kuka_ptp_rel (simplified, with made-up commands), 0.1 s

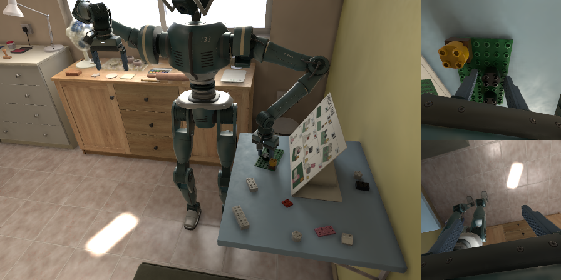R joints -3 117 33 126 -51 96 -134, 292 -297 447, 0 0 -100, 0 -100 0, 110. L joints 49 76 -95 120 -120 66 25, 251 346 28, -14 7 -99, -45 -89 0, 48. Torso joints 490. Base. Camera 1309 333 862, -79 -18 -58, -20 98 -4

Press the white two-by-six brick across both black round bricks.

L: PTP_REL {A1 0.30, A2 0.42, A3 0.25, A4 0.59, A5 0.34, A6 0.47, A7 -0.09}
